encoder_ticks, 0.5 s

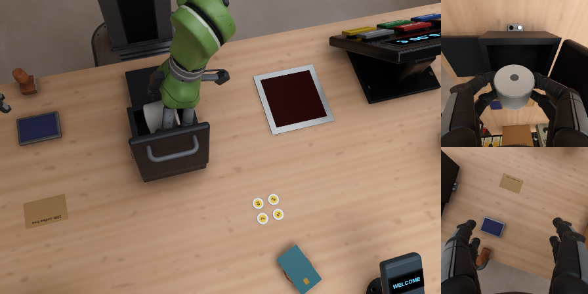R joints 23 32 30 71 121 162 161, 623 -368 174, 30 11 -95, 37 -93 1, 126, tips 18 -74 147, 18 74 147, -18 74 147, -18 -74 147. L joints -14 54 4 59 144 137 -34, 670 -16 129, 6 -29 -95, 100 -1 7, 54, tips 19 35 146, 18 -36 146, -18 -36 146, -18 35 146. Torso joints 771. Camera 986 -45 827, -30 16 -94, 26 96 8
2308,2411,2387,2851,3427,3896,3875,126,18,-74,147,18,74,147,-18,74,147,-18,-74,147,1892,2661,2088,2719,3689,3612,1665,54,19,35,146,18,-36,146,-18,-36,146,-18,35,146,771

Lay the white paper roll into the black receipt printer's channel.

2308,2412,2386,2851,3428,3896,3875,126,18,-74,147,18,74,147,-18,74,147,-18,-74,147,1893,2683,2044,2676,3757,3502,1723,40,18,18,143,18,-10,140,-18,-10,140,-18,10,140,771
